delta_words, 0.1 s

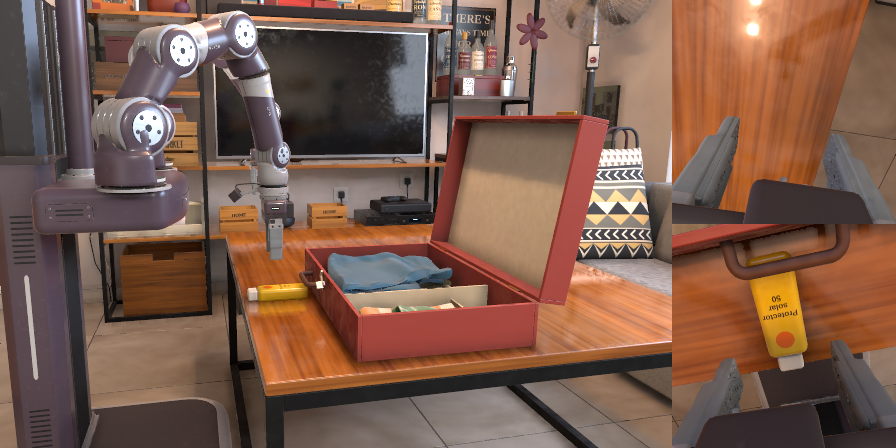R -144 303 1302, 0 100 0, 21 0 -98, 73. L -201 206 1673, 0 100 -1, -98 0 -22, 70. Base. Camera 423, 0 18 98, 100 0 0

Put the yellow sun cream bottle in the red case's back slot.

R down 5 tipaway 0 L right 0 B500500500
